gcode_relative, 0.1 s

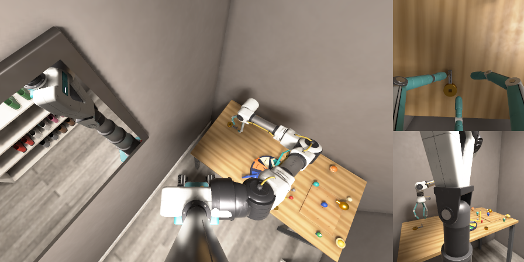R 517 -316 875, -1 0 -100, -45 89 1, 57, tips 0 -35 199, 30 18 200, -30 18 199. Base. Camera 31 -11 2026, 36 1 -93, 1 -100 -1

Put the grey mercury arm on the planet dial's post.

G91 G1 X12.5 Y8.1 Z-11.4 A-0.2 B0.1 C-0.1 S56.5
